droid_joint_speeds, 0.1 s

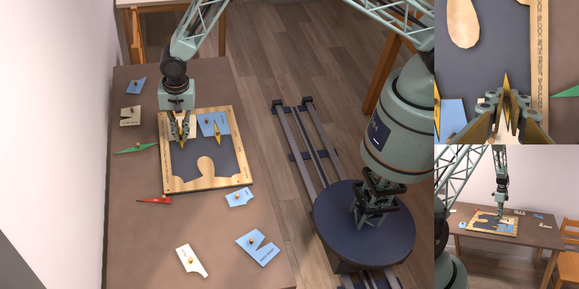R joints 8 55 94 0 30 -88, 857 -119 45, 0 0 -100, 99 -17 0, 12. Torso joints 226. Camera 879 925 1123, -10 -67 -74, -99 15 0

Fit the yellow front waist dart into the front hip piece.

[0.01, 0.02, -0.01, 0.00, -0.01, -0.01, 0.96, 0.000]
